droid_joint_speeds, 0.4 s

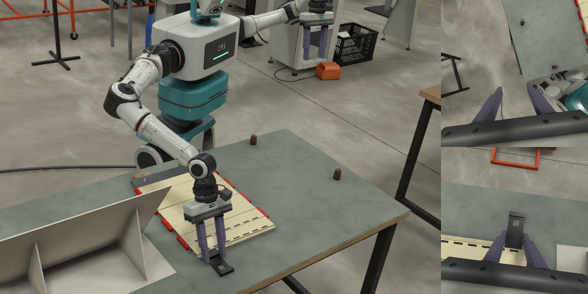R joints 92 73 -113 79 -96 52 -147, 521 -564 17, 31 -13 -94, -39 -92 0, 44. L joints 103 71 -63 113 109 -114 19, 374 328 322, 15 -9 -98, -50 -87 0, 65. Torso joints 393. Base. Camera 1063 -1514 1006, -43 75 -50, 84 54 8

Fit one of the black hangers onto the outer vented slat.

[0.00, 0.00, 0.00, 0.00, 0.00, 0.00, 0.00, 0.54, 0.00, 0.00, 0.00, 0.00, 0.00, 0.00, 0.00, 0.50, 0.000, 0.000, 0.000, 0.000]
